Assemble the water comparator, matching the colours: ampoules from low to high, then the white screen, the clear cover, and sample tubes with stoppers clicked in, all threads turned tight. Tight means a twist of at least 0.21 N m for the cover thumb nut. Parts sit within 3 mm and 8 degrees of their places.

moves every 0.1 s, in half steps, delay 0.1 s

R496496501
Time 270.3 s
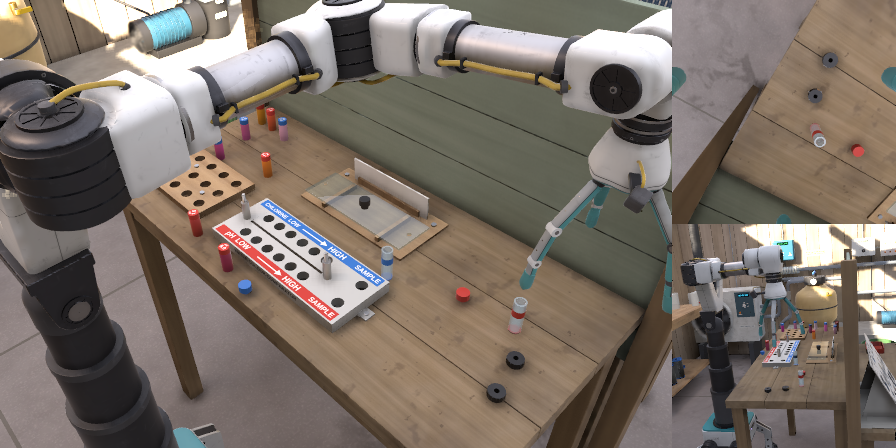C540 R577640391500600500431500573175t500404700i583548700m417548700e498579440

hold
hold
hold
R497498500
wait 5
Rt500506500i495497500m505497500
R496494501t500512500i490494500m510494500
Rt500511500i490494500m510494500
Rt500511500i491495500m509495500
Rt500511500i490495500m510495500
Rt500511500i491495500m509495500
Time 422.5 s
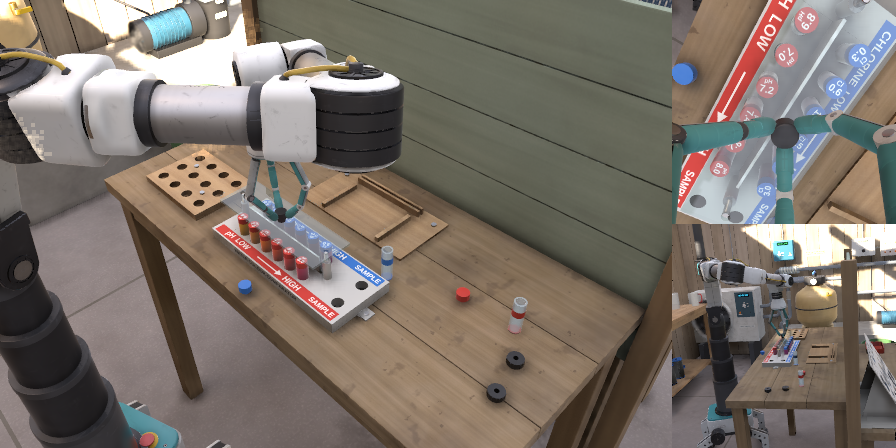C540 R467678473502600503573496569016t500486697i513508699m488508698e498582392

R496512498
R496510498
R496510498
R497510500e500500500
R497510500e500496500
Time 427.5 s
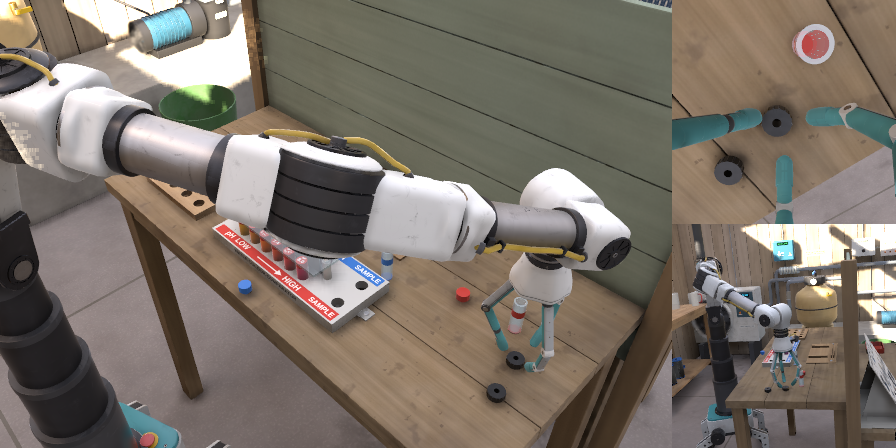C540 R565696401500600500591500460043t500472699i524514699m476514699e489587365

R481518502
R481528502
R487528500
R493518501
hold
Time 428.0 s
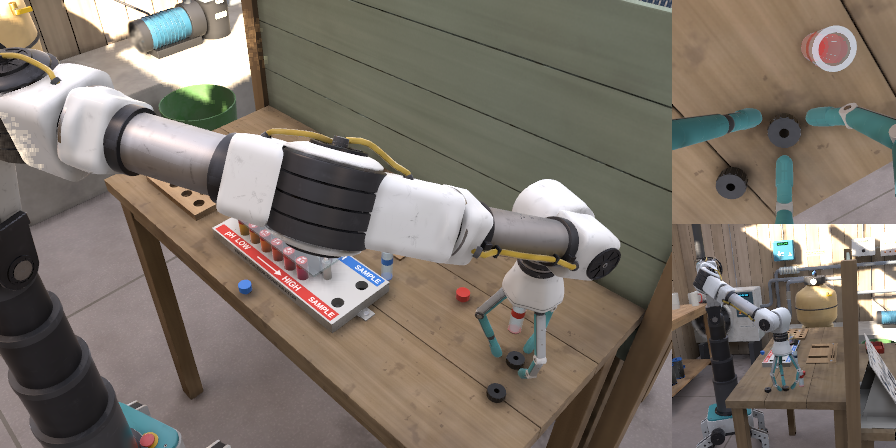C540 R563701402500600500591500460043t500472699i524514699m476514699e490588366

hold
Rt500502500i498499500m502498500
Rt500508500i493496500m507496500
Rt500503500i499499500m501499500
Rt500505499i493496498m507496498
Rt500502500i498499500m502499500
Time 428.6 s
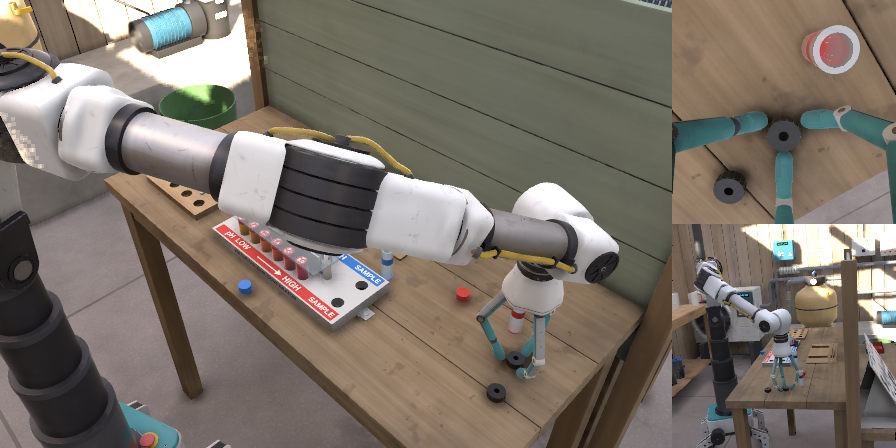C540 R564701402500600500591500460033t500477699i520512699m480512699e490588366

Rt500504501i497498501m503498501
Rt500503501i498499501m502499501
Rt500501500m502499500
Rt500508497i490494496m510494496
Rt500514495i482490493m518490493
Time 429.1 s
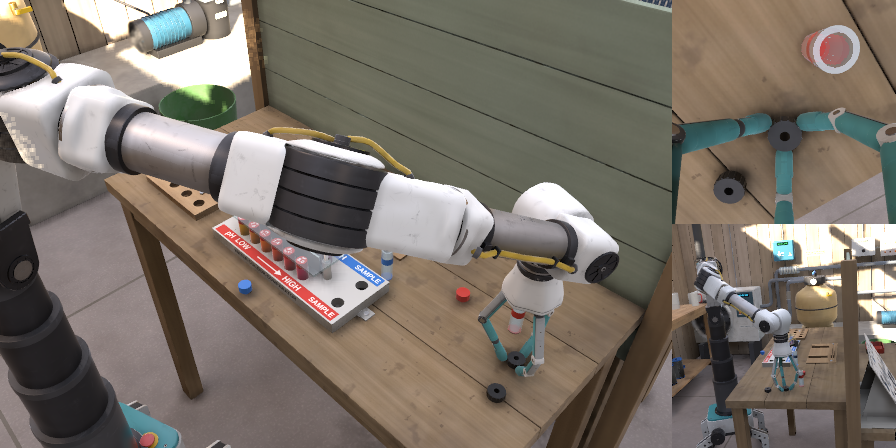C540 R563701402500600500591500460025t500481699i516509699m484510699e490588366

R494492499t500516495i479488492m521488492
R493476501t500515495
R491454502
R485420507m519490493
R475394514t500509498i486492495m513493496
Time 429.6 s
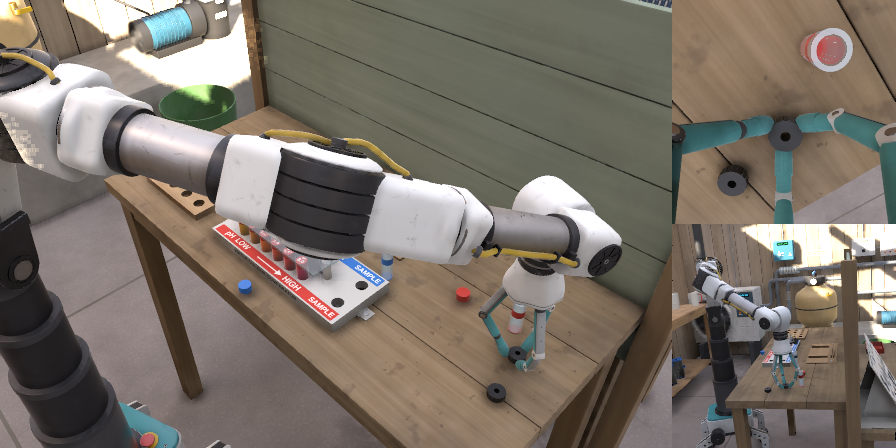C540 R563695402500600500591500460021t500484698i515509699m485508699e488587363

R457386529
R442396540500498500500t500510497i485491494m515493495
R441424541500486500500t500512496i483490493m517492493
R447452536498472501500t500514495i481488492m520491492
R453474531498462501500
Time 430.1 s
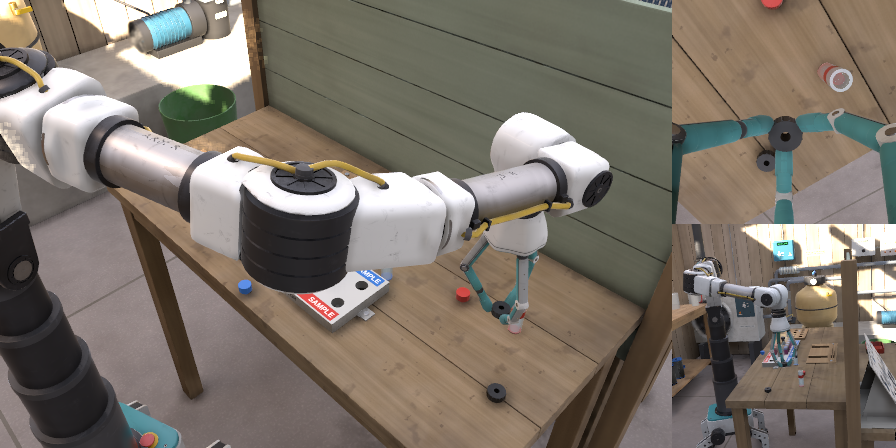C540 R553677409501600500594499466021t500484698i515509699m486509699e483587354

R455484533500456503500t500513496i480488492m519490493
R448488541501456502500
R437490549501454502500
R425494556500454500500
R418496561500454500500
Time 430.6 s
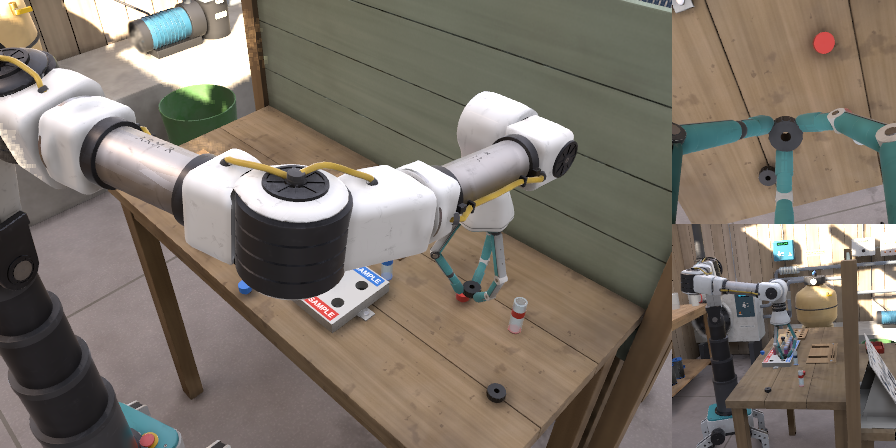C540 R542675419500600500600500498021t500484698i515509699m486509699e482586353

R415498564500454500500
R414496565501454502500
R412498566501454502500
R412498566501456502500
R413498568500456500500
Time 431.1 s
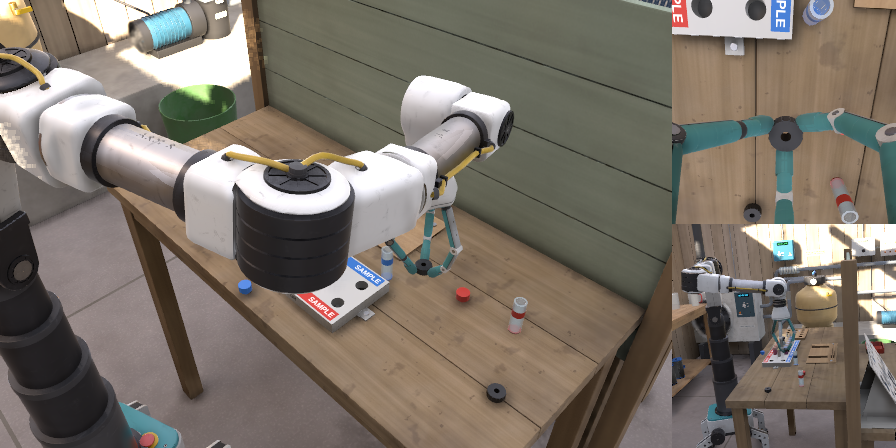C540 R526675431500600500596500528021t500484698i515509699m486509699e483586354

R413496568500454500500
R414496565500454500500
R414496565501454502500
R414496565501454502500
R412498566500454503500i479489492m519491493
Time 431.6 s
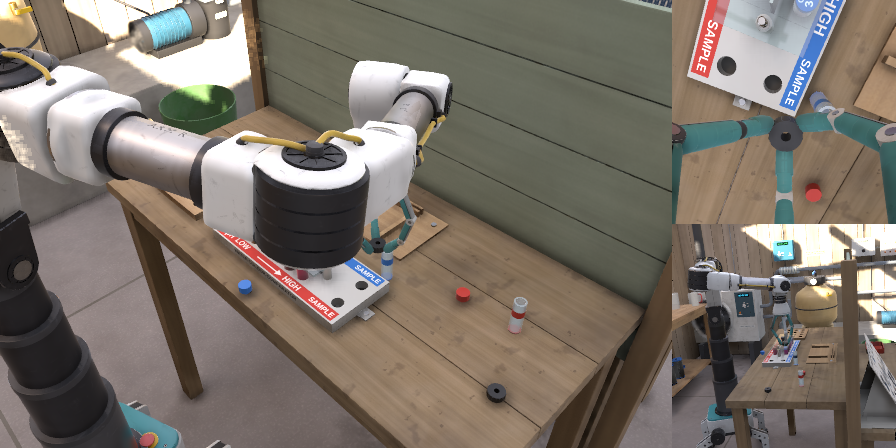C540 R508675445500600500581499559021t500484698i515509699m486509699e487585359

R412498566500454500500
R415498566500456500500
R414496565500456500500
R414496565501454502500
R414498565501454502500
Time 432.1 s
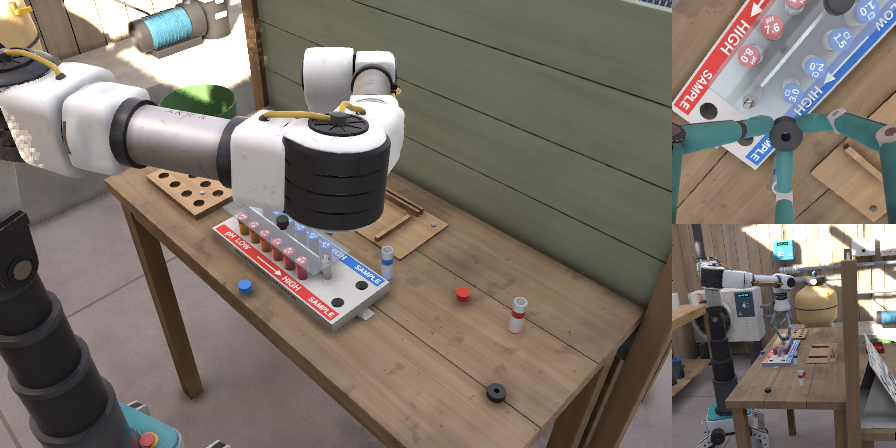C540 R490675460500600500557500582021t500484698i515509699m486509699e492584371

R415498566501454502500e525496577
R414498565500454500500e524492583
R415496566500454500500
R414496565500454500500
R414496565500456500500
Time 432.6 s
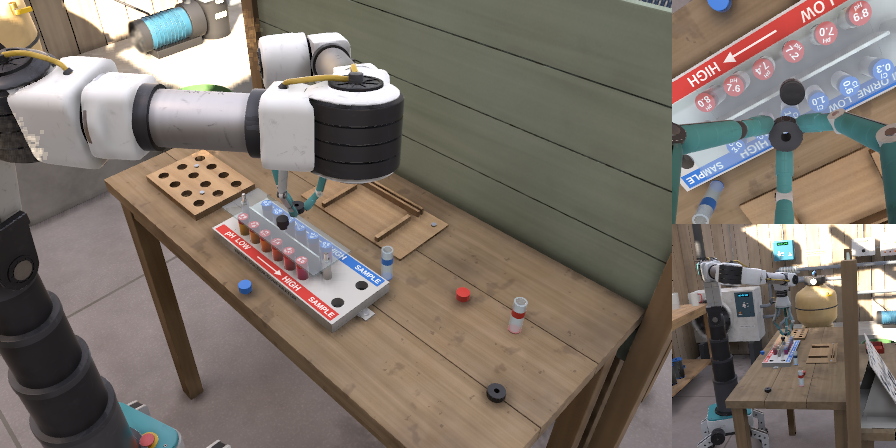C540 R473675474500600500526500597021t500484698i515509699m486509699e498583389

R414498565500456500500m520492493
R412498566500454500500
R412498566501454502500e499494600
R415498564503456500500
R426502555503460500500
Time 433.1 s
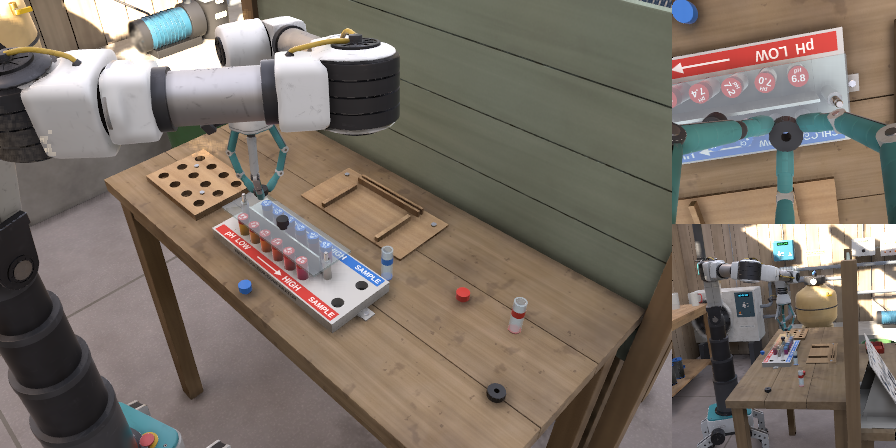C540 R455675488500600500493500600021t500484698i515509699m486509699e499583412

R440506544502468499500
R461516528500480500500
R478522514500490500500
R490518503
R496510498
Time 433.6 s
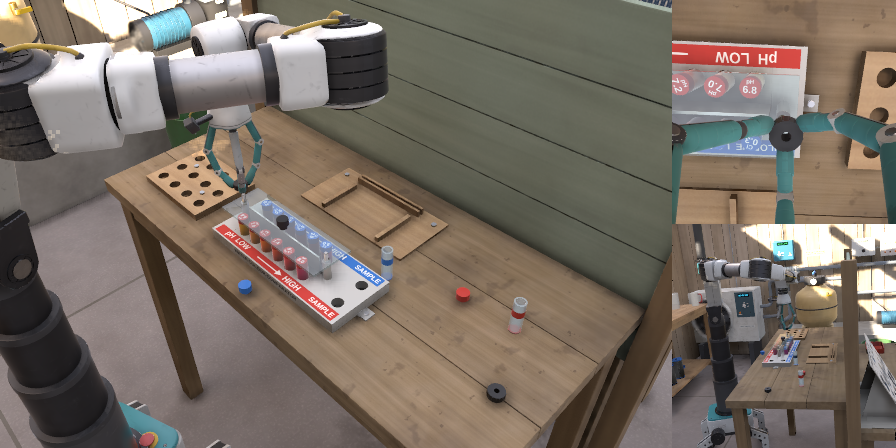C540 R445678496500600500474500597021t500484698i515509699m486509699e497584428

hold
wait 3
R500498500
R502502499
R503506498t500512497i479489492
R502510499
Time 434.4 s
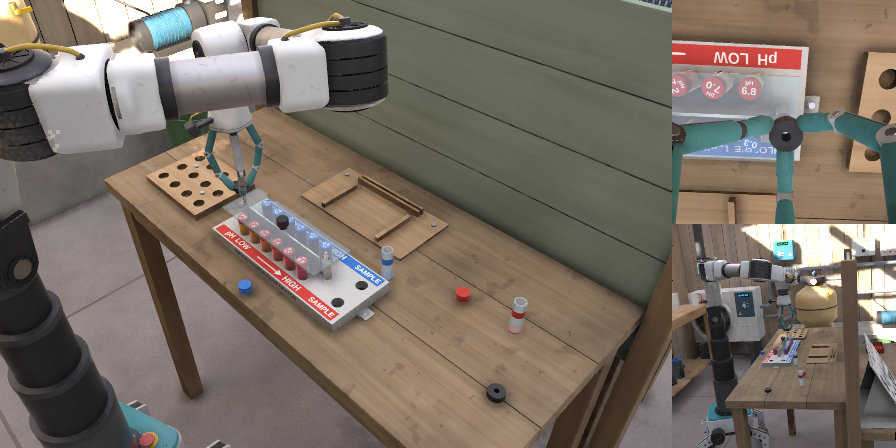C540 R445679496500600500474500597021t500484698i515509699m486509699e497584428

R499510498
R497512500
R497512500
R497512500
R496508498
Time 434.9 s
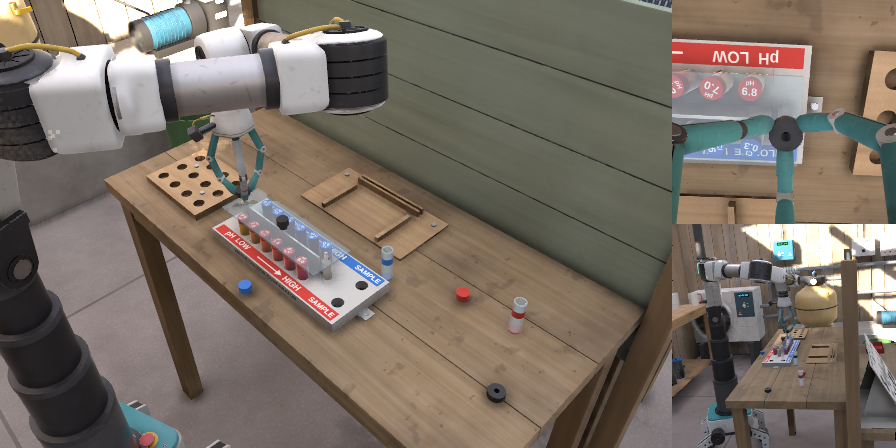C540 R446682496500600500474500597021t500484699i515509699m486509699e497586428

hold
hold
R497498500500550500500t501513496i477489491m521491492
R497498500500598500500e501504494
R497496500500636500500
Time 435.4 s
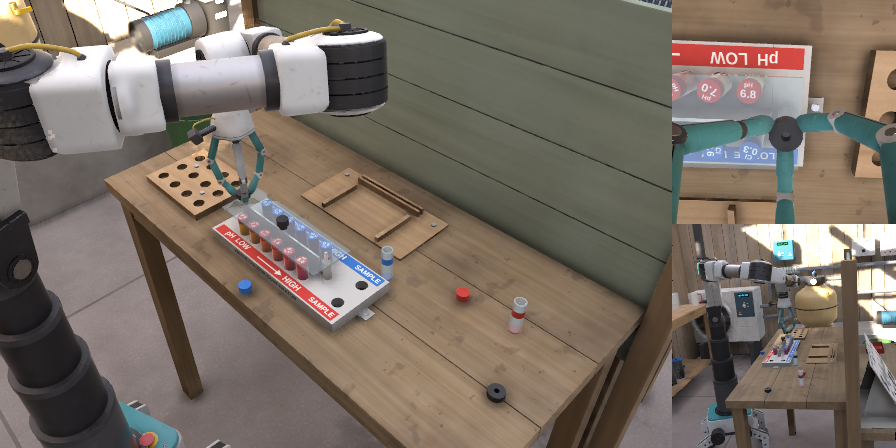C540 R446683496500600500488500599021t500484699i515509699m486509699e497586428

R498496501500646500500
R497496502500650500500e501506494
R497496502500652500500
R497494502502652499500
R498494504502652499500e501504494
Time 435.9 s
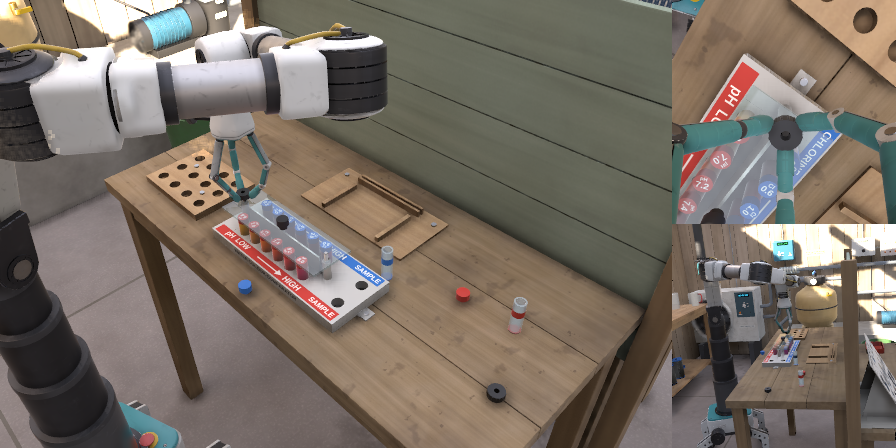C540 R446683496500600500581500558021t500484699i516508699m486509699e497588428

R500494503502652499500i478491491m519491492
R500494503500652500500
R500494503500652500500
R501494502500650500500t501513495i477490491e501506492
R500494500502650499500
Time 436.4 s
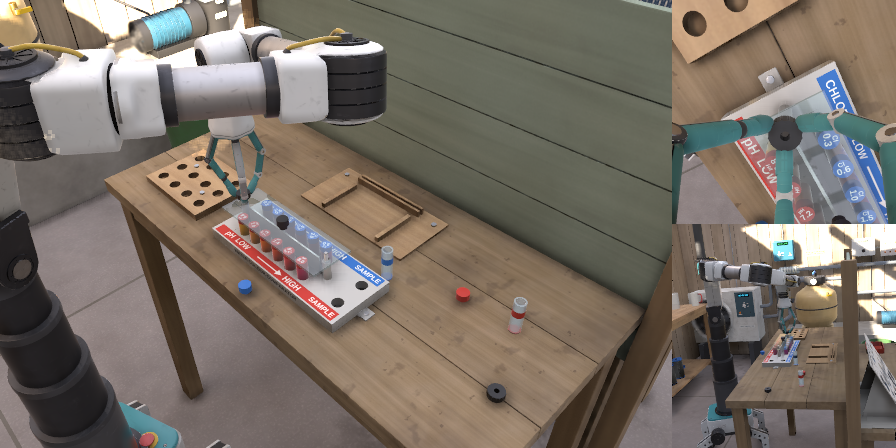C540 R445683496500600500588500453021t500484699i515509699m486509699e497590427

R500494500502652499500i477489491m521491492
R500494500502652499500t501517494i474488489m525489490
R500494500500652500500t501519493i472486487m528488488e499504496
R500494500500652500500t501519493i471486487
R499494498500652500500t501519493
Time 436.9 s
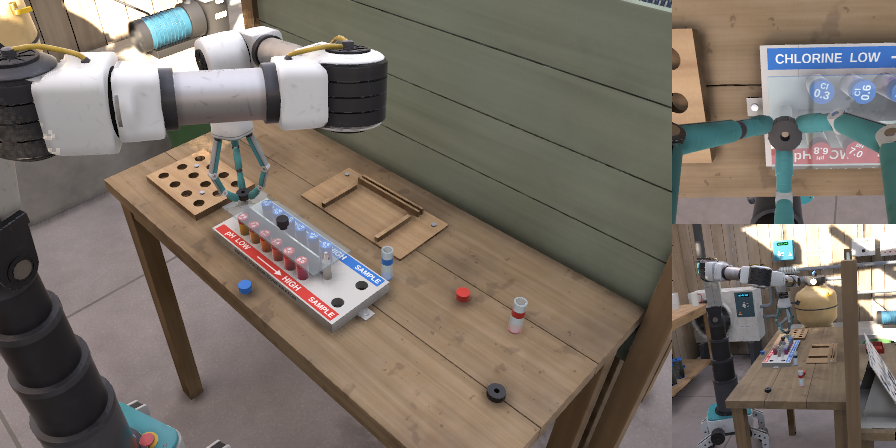C540 R446683496500600500508500400020t500484698i515509699m486508699e497591427

R499494498500652500500t501519494i471485487m529487488
R499494498500650500500t501519493i470484486m529486487e499506496
R499494498500650500500t501519493
R496494498500650500500t501518494i471485487m529487488
R496494498500652500500t501518494
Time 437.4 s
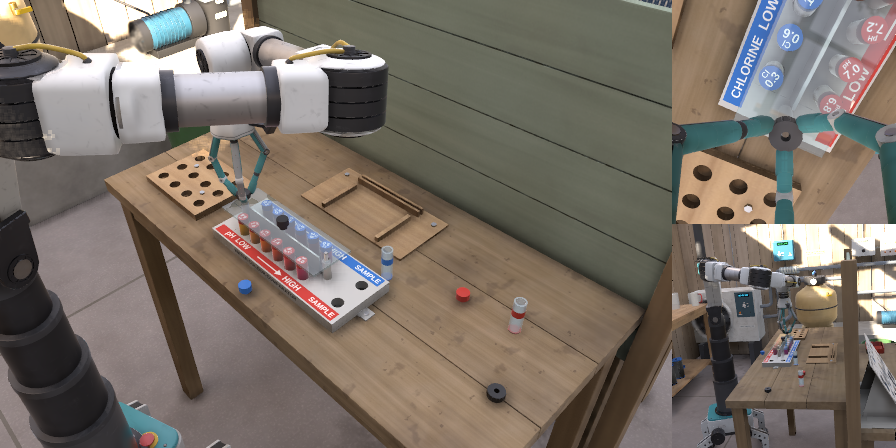C540 R446683496500600500409500458020t500484698i515509699m486509699e497593426

R496494498500652500500t501514496i477488491m522490492e499508496
R496494498500652500500t500505499i492496498m507496498
R497494500500634500500t500499500i500501500m499500500
R497494500500552500500i500501500m499500500
R496496501500456500500t500499499i501501499m498501499e502494496
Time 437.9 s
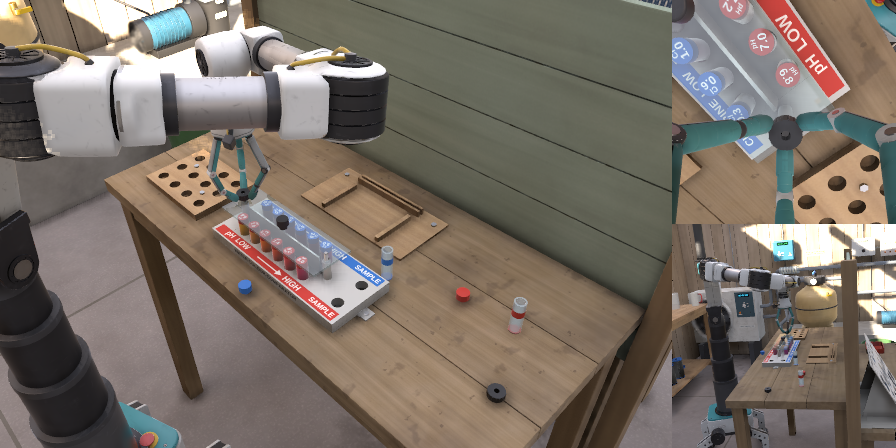C540 R446683496500600500419500558024t500482699i517509700m485510699e497595425

R496496501500386500500t500499499i501501499
R496498501499356498500t500496500i503502500m497502500
R496498498499350498500t500497500i502502500
R498498497499348498500i501501500m497501500e502488499
R499498498500348500500t500498500i501500500m498501500
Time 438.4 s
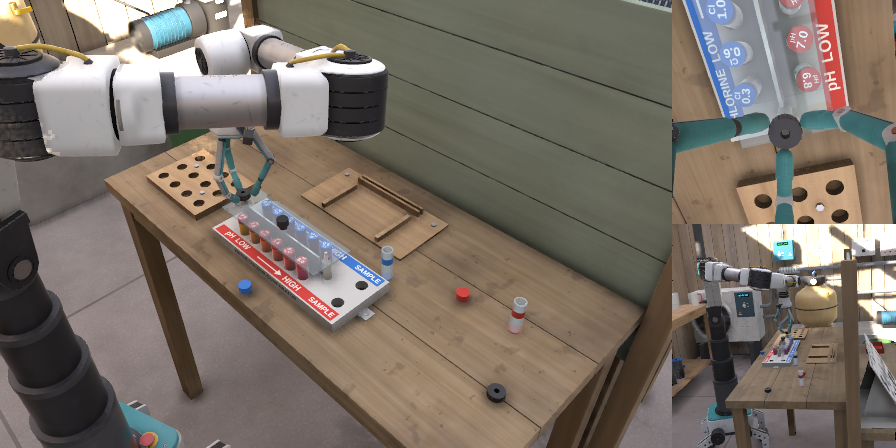C540 R446682496500600500402500480031t500478698i520512699m481511699e497593426

R497498500500346500500t500498501m498501500
R497498500500346500500t500498501
R497498500500346500500m499500501e504486495
R497498500500348500500i501501500
R497498500500348500500
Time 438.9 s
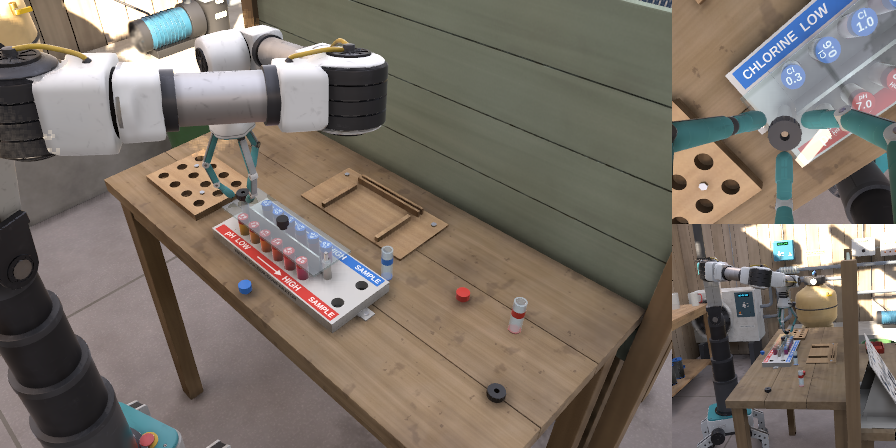C540 R446682496500600500476500403035t500476699i520512699m479512699e497591427

R497496500500348500500
R498498497500346500500
R498498497500346500500e500490497
R496498498500346500500
R497498500500348500500
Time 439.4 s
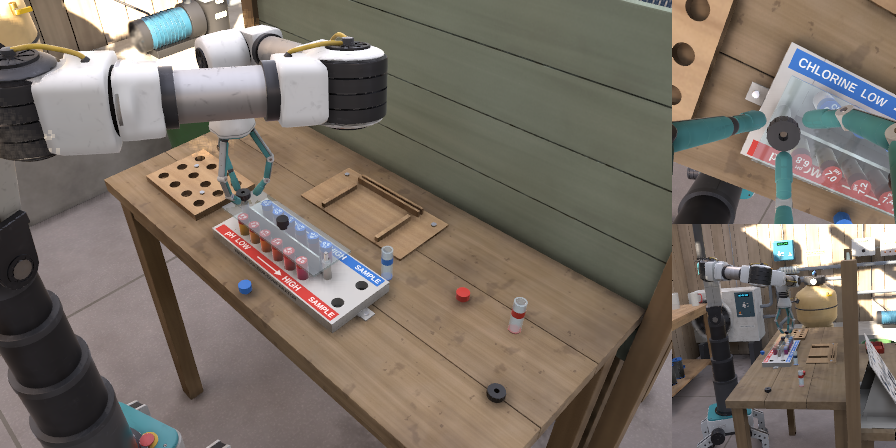C540 R446682496500600500570500428036t500476699i521513699m479512700e497590427

R497498500500348500500
R497498500500348500500e502490496
R497498500500346500500
R497496500500346500500
R497498500500346500500
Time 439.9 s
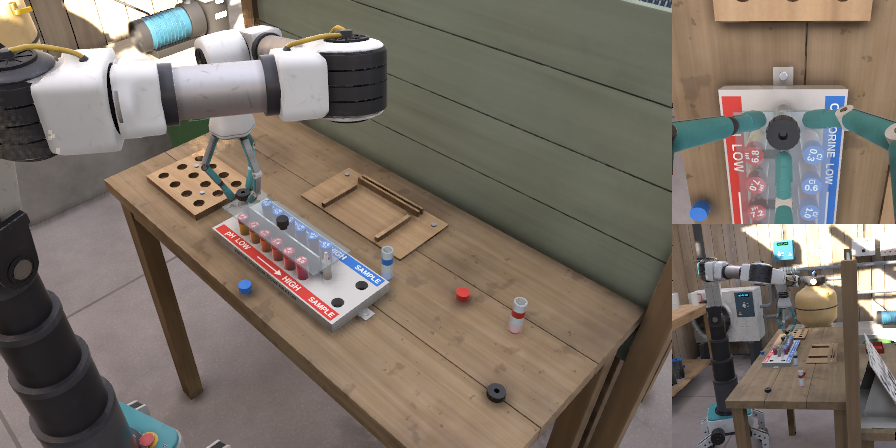C540 R446682496500600500591500542036t500476699i521513699m479512700e497587428

R497498500500348500500e502488496
R497498500500348500500t500502500i499499500m503498499
R497496500500348500500t500504500i497498500m505497499
R497496500500364500500t500504500m505498500
R496498498500446500500t500504500i497498500m503498500
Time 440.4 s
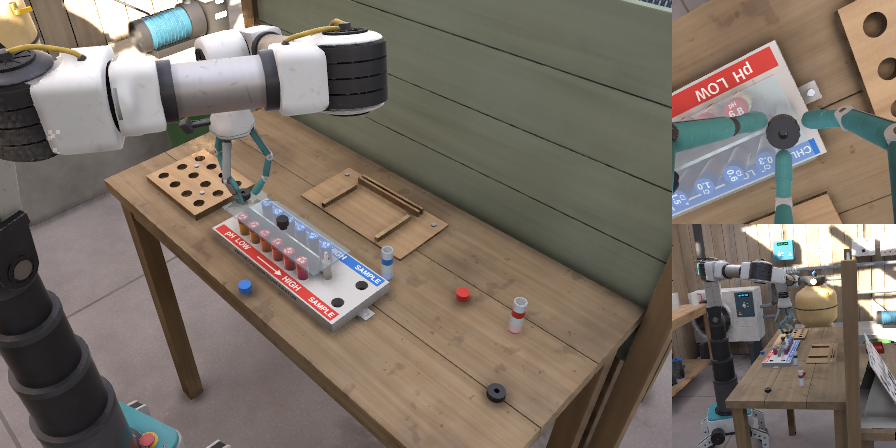C540 R446682496500600500513500599031t500478699i520512699m481510699e497586428

R497498500500542500500t500499500i497498500m502499500e502498493
R497498500500614500500t500499500i497498500
R497498500500644500500t500506498i495497498m506496498
R496498498500652500500t500517495i482490493m519489493
R498498497500654500500t500525491i471484487m530481486
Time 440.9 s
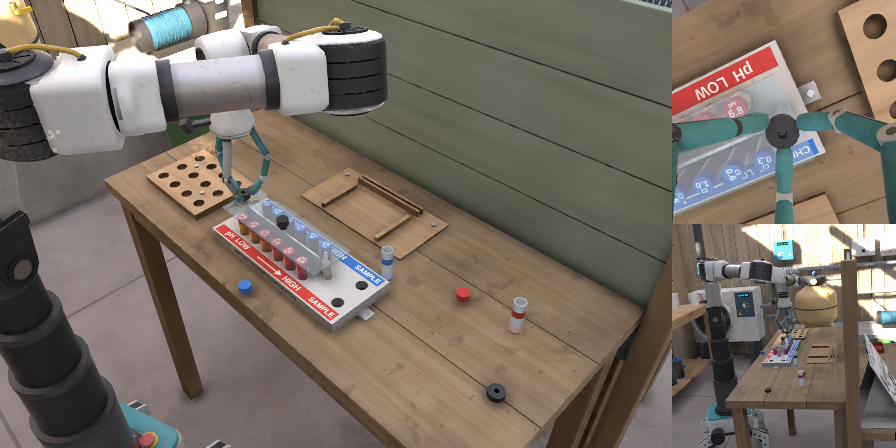C540 R446682496500600500543500590022t500481699i515508698m486510699e497587428

R497498500500652500500t500526490i469483485m531479484e503506490
R497498500500652500500t500522492i473485488m526480487
R496498501500652500500t500517494i480488491m519483490
R496498501500654500500
R496498501500654500500t500520493i477486490m523481488e503506490
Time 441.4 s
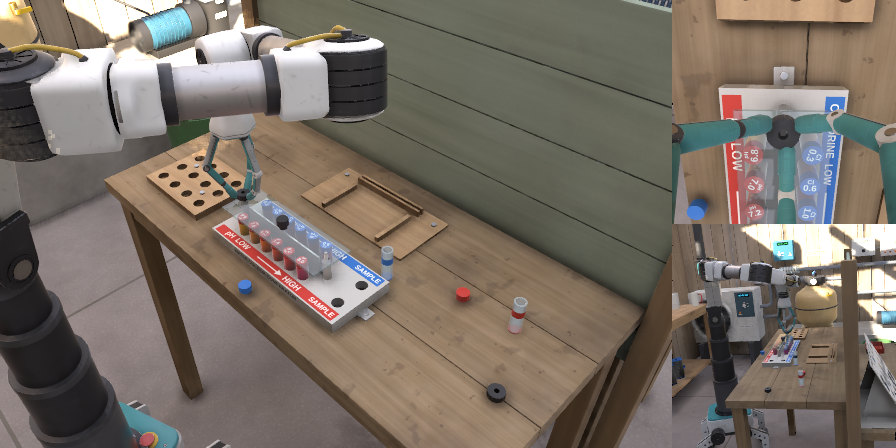C540 R446683496500600500599500512020t500483698i514508698m488510699e497588428

R496498501500654500500t500522492i474484488m527479486
R496498501502654499500t500525491i471482486m530478484
R497498502502654499500m530477484
R497496502502652499500e503504490
R498498501500652500500
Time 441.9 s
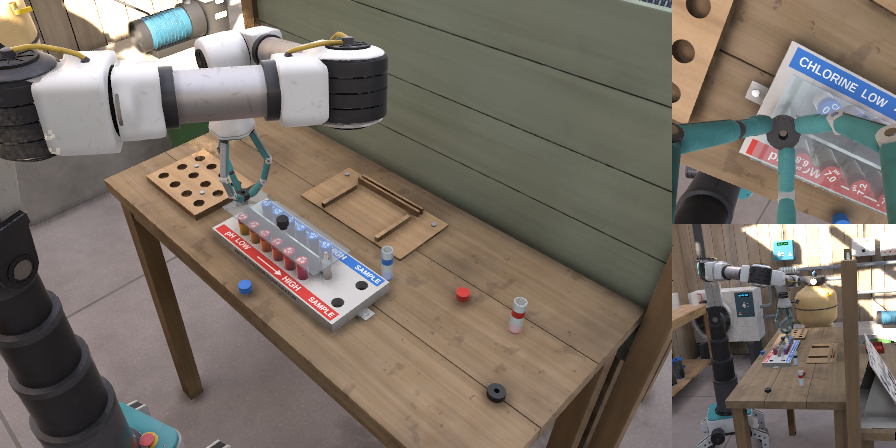C540 R446683496500600500543500410019t500483698i514509698m488510699e497591427

R498498501500652500500
R498498501500654500500
R498498501500654500500e501506492
R498498501500654500500
R498498501500654500500
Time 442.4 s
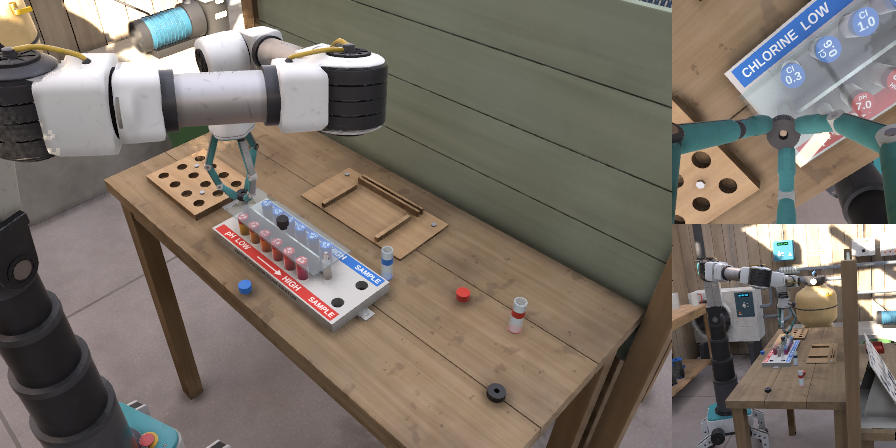C540 R446683496500600500447500415019t500483698i514508698m488510699e497592427

R498498501500654500500m529476484
R500498500499654498500
R500498500499652498500t500519493i477487490m522482488e501510492
R500498500499652498500t500506498i492495497m508494497
R500498500502644499500t500499500i501500500m499500500
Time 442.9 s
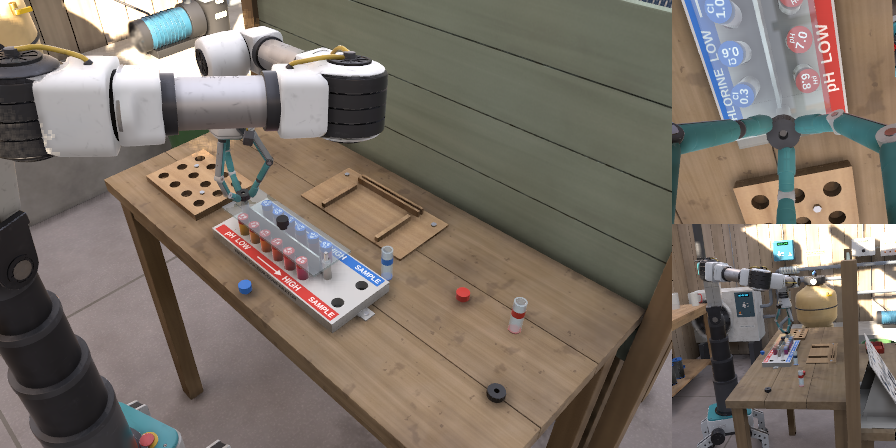C540 R446683496500600500403500522020t500483698i514509698m488510699e497595426

R499498498502604499500t500499500m499500500e501502492
R499498498500556500500t500498500i500501500m498500500
Rt500498500i501501500m498500500
R497498500t500497500i502502500m497500500
Rt500499500m497500500
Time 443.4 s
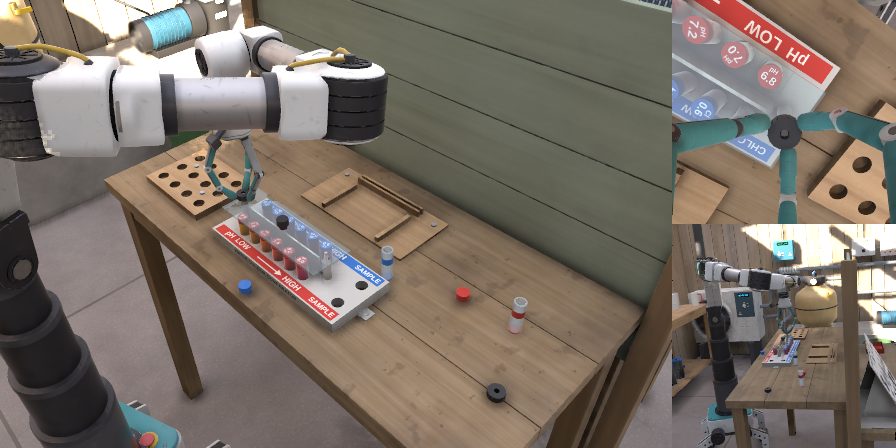C540 R446683496500600500430500572027t500480698i518510699m485512699e497595426

hold
Rt500499500i501501500m496501500
Rt500498501i502501501
Rt500497501m497500500
R494498499
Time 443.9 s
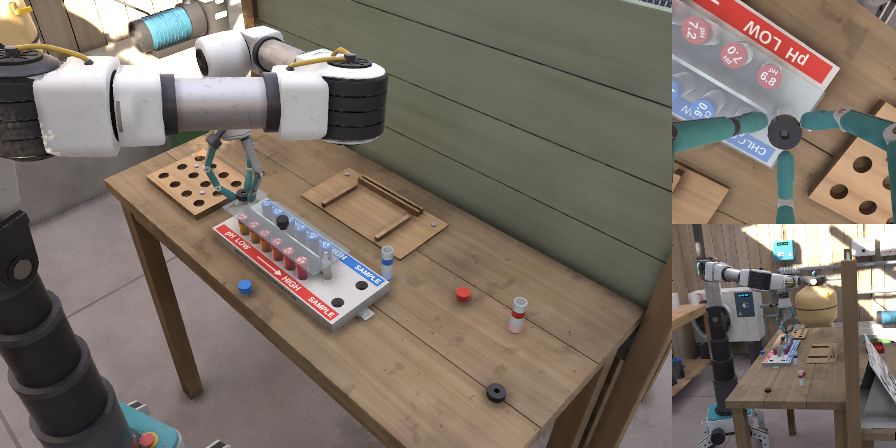C540 R446683496500600500430500571035t500476699i520512699m479513699e497595426

Ri501500500
hold
hold
R497498500500450500500
R497498500500400500500
R497496500500362500500
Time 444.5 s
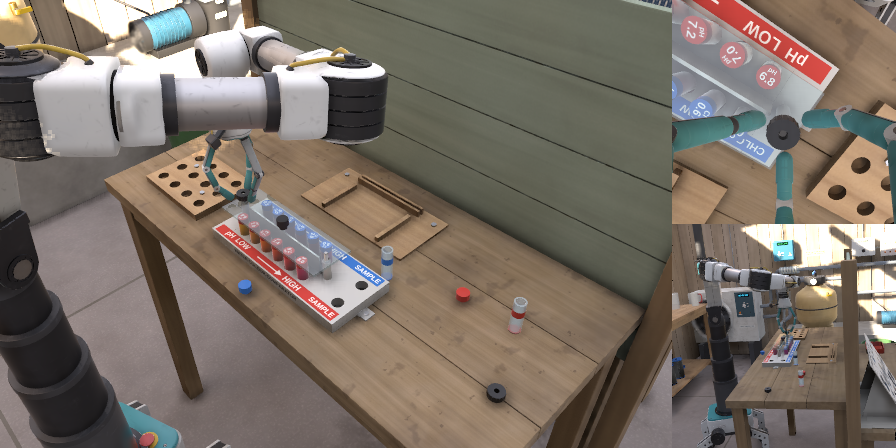C540 R446683496500600500421500561036t500476699i521512699m479513699e497595426

R499496498502352499500e500488497
R499498498502348499500
R499498498500348500500
R497498500499346498500
R497498500499348498500e501488502
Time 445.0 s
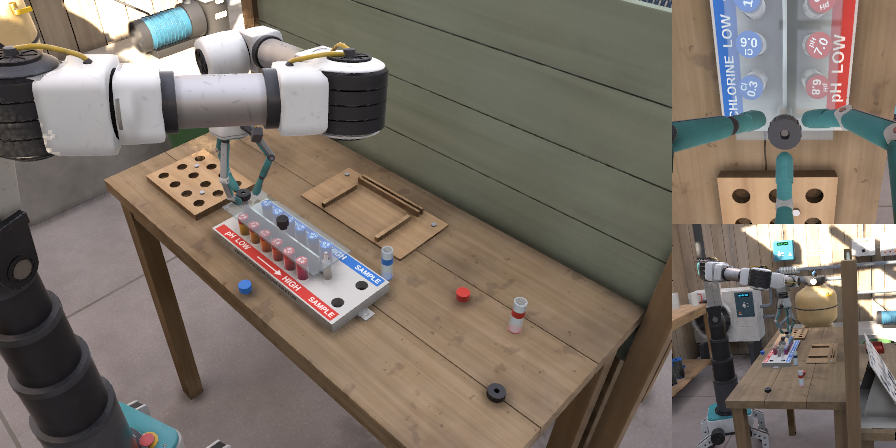C540 R446683496500600500405500469036t500476699i521512699m479513699e497593426

R497498500500346500500
R497496500500348500500
R499498498500348500500
R499498498500348500500e502488496
R497498500500346500500
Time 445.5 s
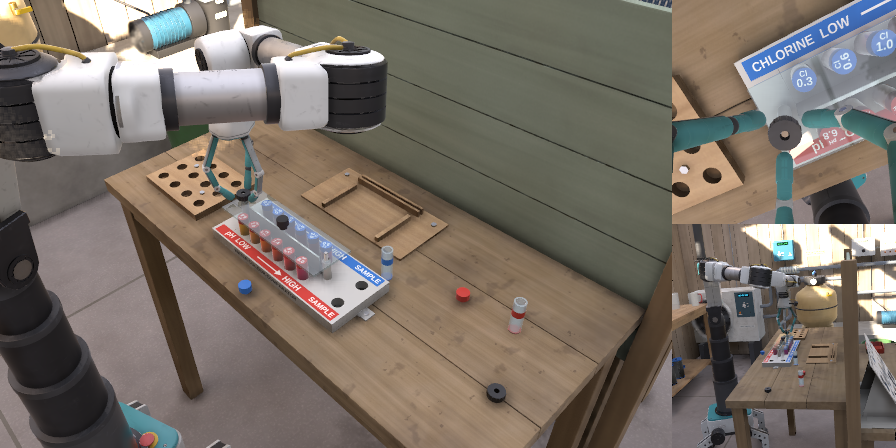C540 R446683496500600500487500401036t500476699i521512699m479513699e497591427

R497496500500346500500
R496498498500346500500
R496498498500348500500e502488496
R497498500500348500500
R497498500500348500500
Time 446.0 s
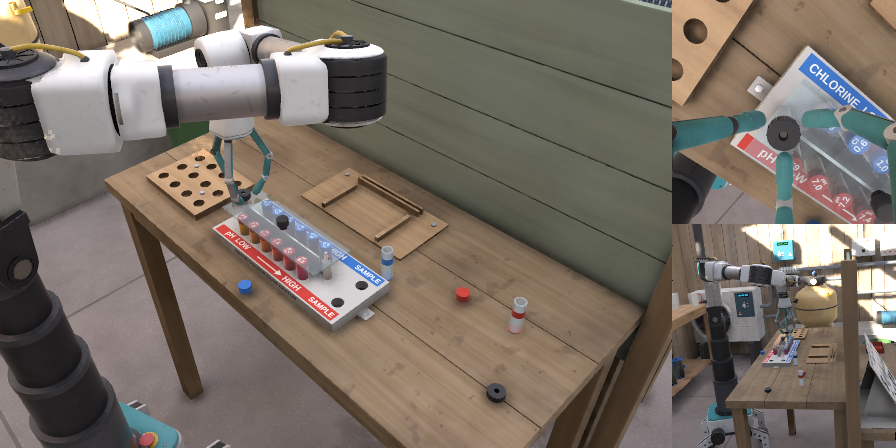C540 R446683496500600500589500455036t500476699i521512699m479513699e497589428

R497498500500346500500
R497498500500346500500
R497498500500346500500e502490496
R497498500500348500500
R497496500500348500500
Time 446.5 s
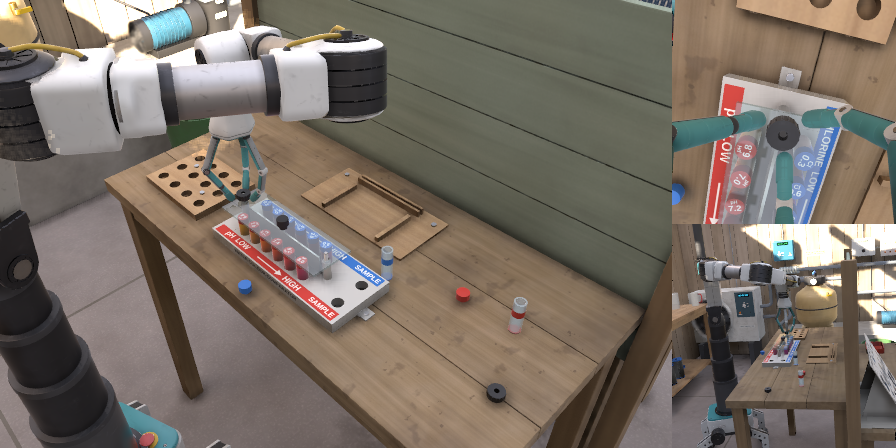C540 R446683496500600500579500561036t500476699i521512699m479513699e497587428

R496496498500348500500t500502500i498499500m501499500
R498498497500346500500t500504500i496498500m503498500e500488497
R496498498499364498500t500504500i496498500
R497498500499446498500t500504500i496498500m503498500
R497498500500542500500t500504500i497498500m503498500
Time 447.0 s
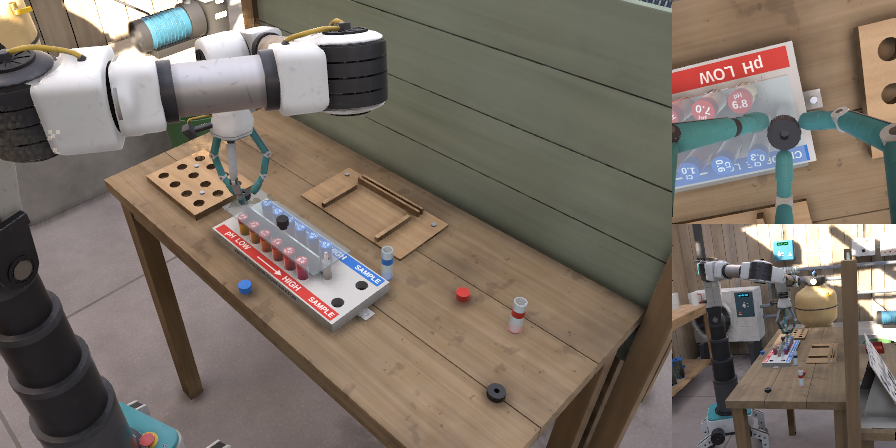C540 R446683496500600500485500599028t500480699i517510699m482511699e497585429

R497498500500614500500m503498500
R497498500500644500500t500505498i493496498m506497498
R497498500500652500500t500515494i480490492m518490493e501510492
R496498501502654499500t500524490i469483485m528483486
R497498500502654499500t500525490i468483484m529483486
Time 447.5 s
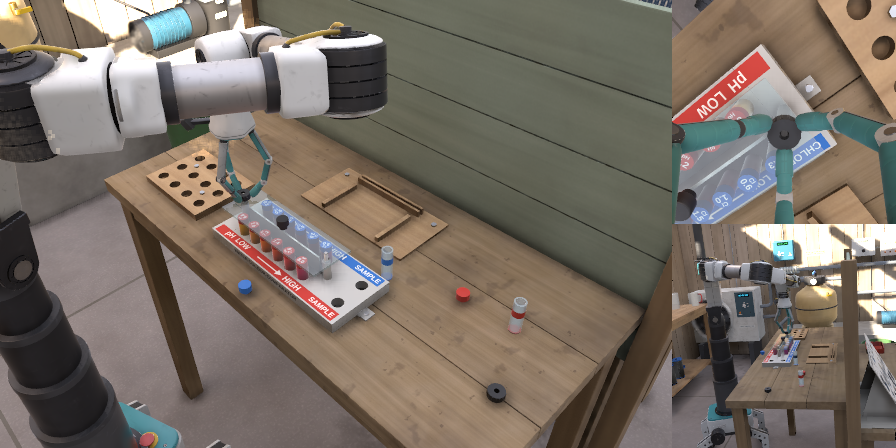C540 R446683496500600500562500578021t500483698i515508699m485508698e497587428

R498496501502654499500i467482484m530483486e503502490
R498496501500652500500
R498496501500652500500m531484486
R498496501500654500500i468481484m531485486
R498496501502654499500e501508492
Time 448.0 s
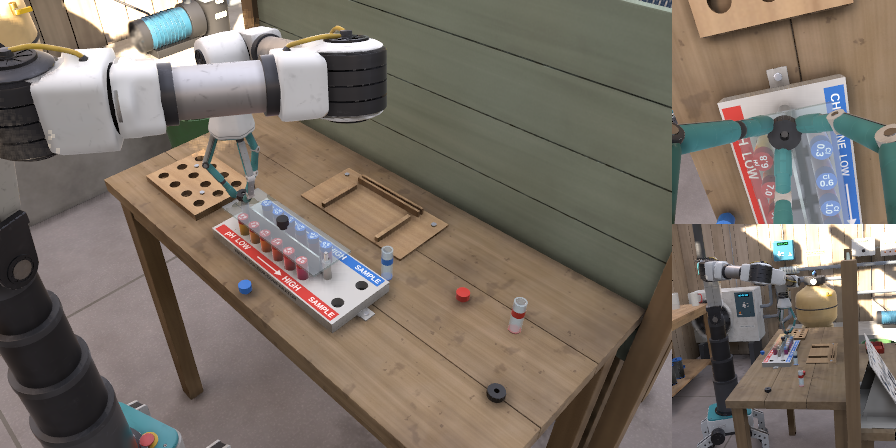C540 R446683496500600500599500489020t500484698i514509699m485508698e497588428

R498496501502654499500
R498496501502652499500
R500496500500654500500e503506488
R500496500500654500500
R499496498500654500500
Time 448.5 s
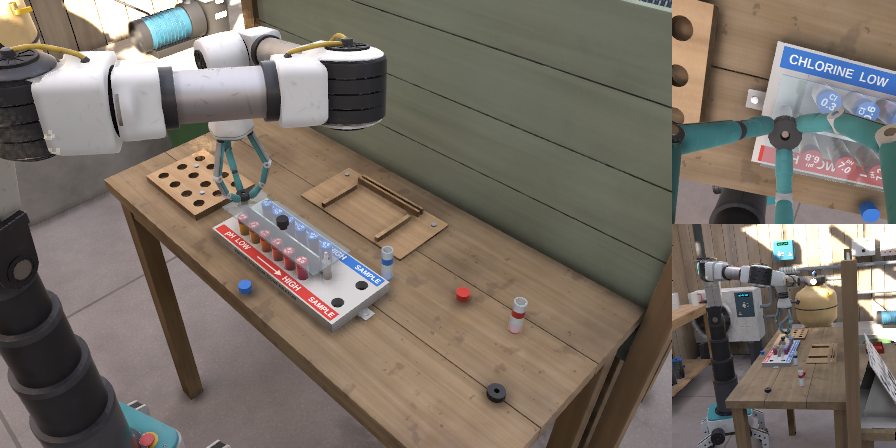C540 R445683496500600500533500406020t500484698i515509699m486508698e497591427

R499496498500654500500
R499496498500652500500e501504492
R499496498500652500500
R497496500500652500500
R496496498500654500500
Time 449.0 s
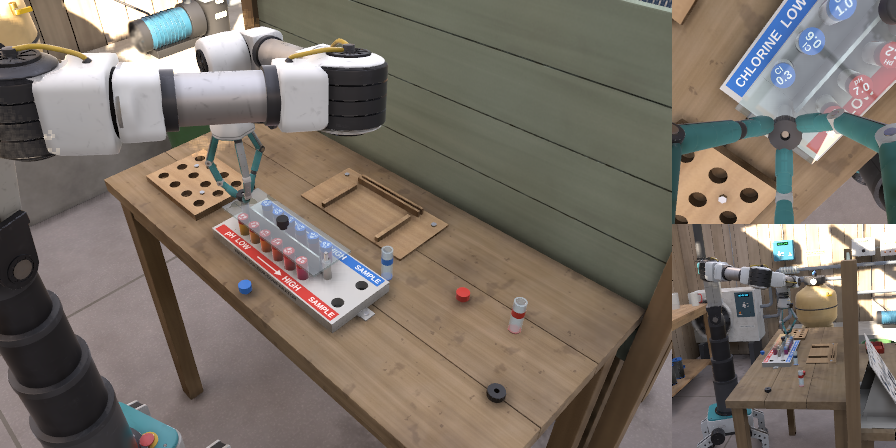C540 R446683496500600500422500438020t500484698i515508699m486508698e497593426

R496496498500654500500
R496496498500654500500t500518494i474485489m524488490e499510493
R496496498500654500500t500506498i491495497m508496497
R496496498500636500500t500499500i500501500m499500500
R496498498500554500500t500499500i501501500m499500500
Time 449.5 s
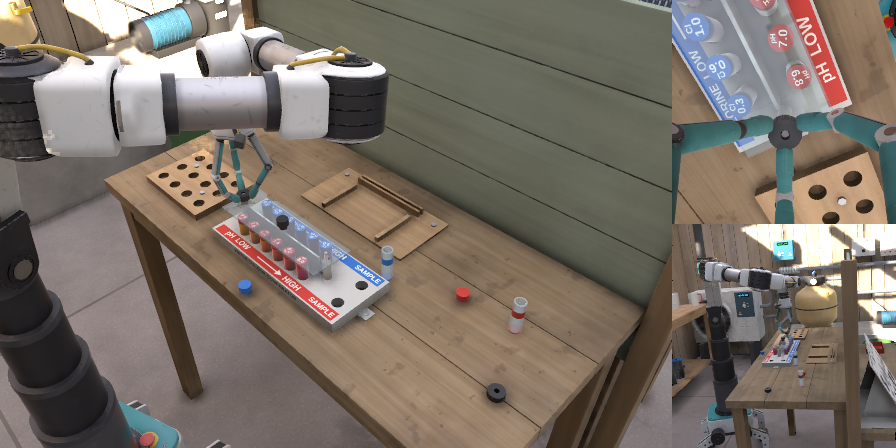C540 R446683496500600500410500544022t500483698i516508699m486509698e497595425

R497498500499458498500t500499500i501501500m499501500e502494499
R497498500499386498500t500499500i501501500m498501500
R496496501500356500500t500498500i502501500m498502500
R496498498500348500500e502488496
R497498500500346500500
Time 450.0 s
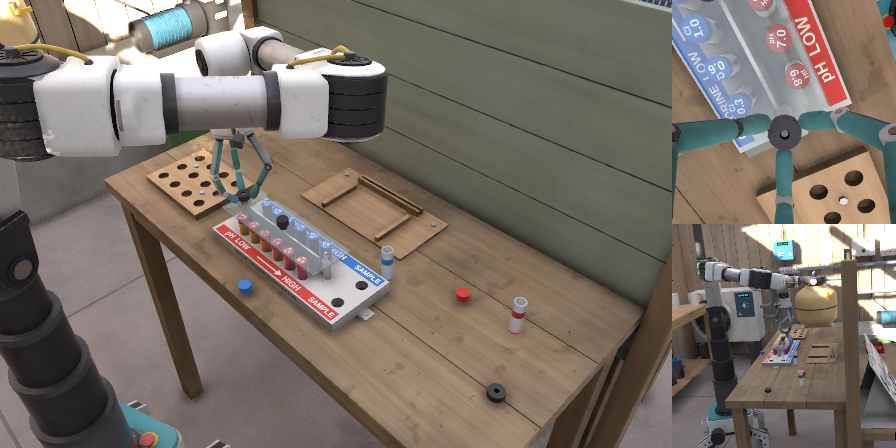C540 R446683496500600500400500502029t500480698i519510699m482511698e497594426

R497498500502346499500i501501500
R497498500500348500500t500498501i502501500m498500501
R499498498500348500500t500497501i502501500m498501501e502488496
R499498498500348500500t500497501i501501500m498501501
R497498500502346499500
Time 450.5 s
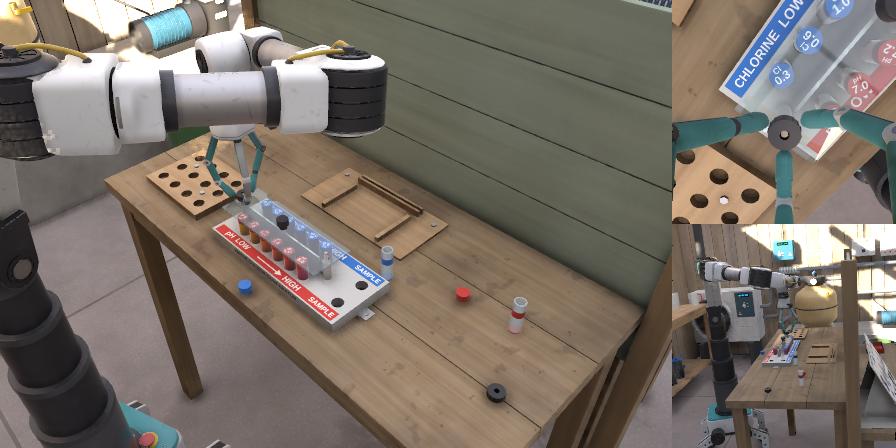C540 R446683496500600500445500416033t500478699i521512699m480511699e497592427

R496498498500346500500t500499500m499500500
R497496500500346500500m499500500e502486499
R497496500500348500500
R497498500500348500500
R496498498500348500500
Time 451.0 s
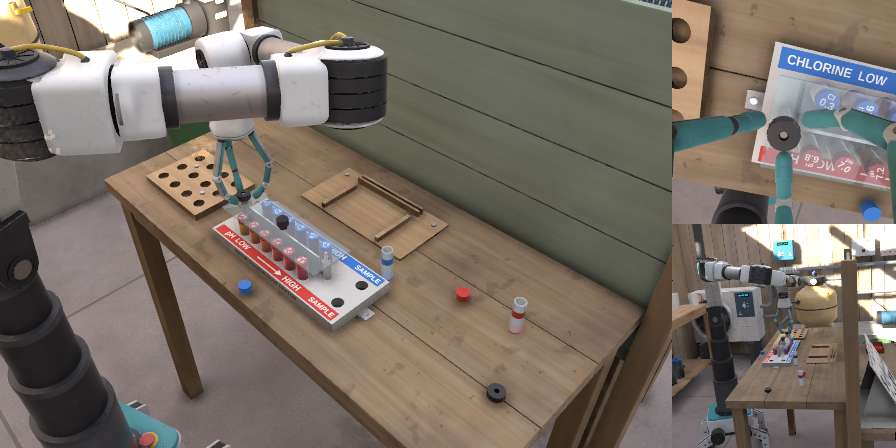C540 R446683496500600500552500415035t500476699i521512699m479512700e497590427

R497498500500346500500
R497498500500346500500e502490496
R497498500500348500500
R497498500500348500500
R497498500500348500500e502490496
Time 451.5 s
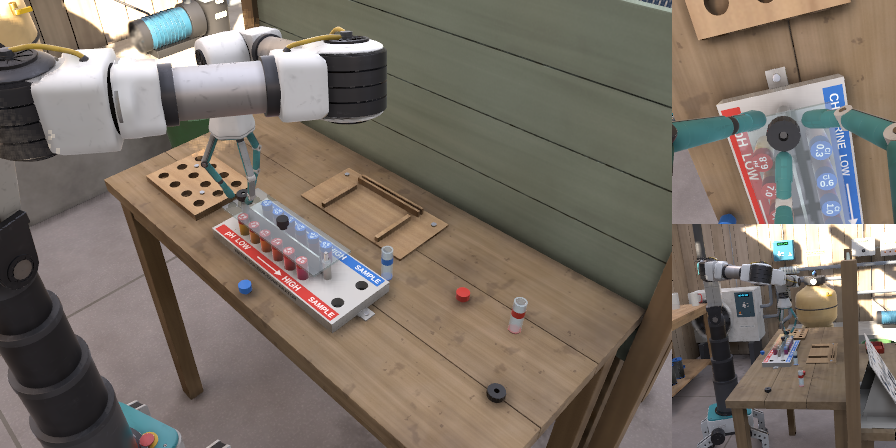C540 R446683496500600500598500521035t500476699i521512699m479512700e497588428

R497498500500346500500
R497496500500346500500
R496498498500346500500t500502500i498499500m503499500
R498498497500348500500t500505500i496498500m505498500e500488497
R499498498500356500500i496498500m504497500
